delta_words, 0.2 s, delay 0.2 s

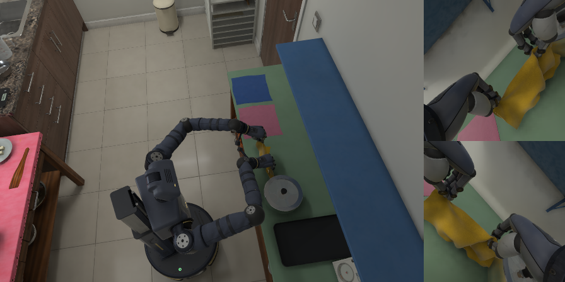R 240 1498 710, 36 93 4, 85 -35 39, 0, tips 18 40 123, 19 55 126, 8 50 126, -12 47 122, -28 49 109. L 214 1500 867, 36 93 5, -92 35 16, 0, tips 15 -45 121, 22 -49 125, 3 -43 124, -13 -47 122, -28 -49 109. Base. Camera 2378, -5 86 50, 100 6 0

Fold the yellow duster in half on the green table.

R left 23 down 18 near 3 tipaway 1 tipright 6t500525488i501484493m498489494r500500500l500500500 L left 26 down 18 near 3 tipaway 1 tipright 6t503480491i497518491m501505497r500500500l500500500 B500500500
